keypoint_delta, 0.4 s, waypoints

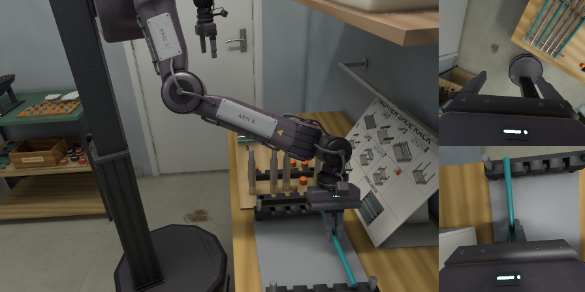R 229 572 535, 0 94 -35, -100 0 0, 11. L -69 300 1337, 0 100 0, 39 0 -92, 110. Base. Camera 634, -4 49 87, 100 8 0

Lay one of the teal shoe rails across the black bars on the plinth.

R499511501496501502505501502 L500500500500500500500500500 B500500500
